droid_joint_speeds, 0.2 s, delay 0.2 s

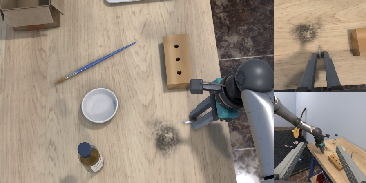R joints 45 32 -18 89 -60 88 -62, 413 -52 308, -15 97 -17, 98 17 10, 80. L joints 26 50 -38 108 -151 93 81, 425 311 15, 31 31 -90, 71 -71 0, 17. Torso joints 213. Camera 237 608 1004, 31 -24 -92, -75 -66 -8

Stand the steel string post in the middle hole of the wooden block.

[0.00, 0.00, 0.00, 0.00, 0.00, 0.00, 0.00, 0.00, 0.00, 0.00, 0.00, 0.00, 0.00, 0.00, 0.00, 1.00, 0.000]
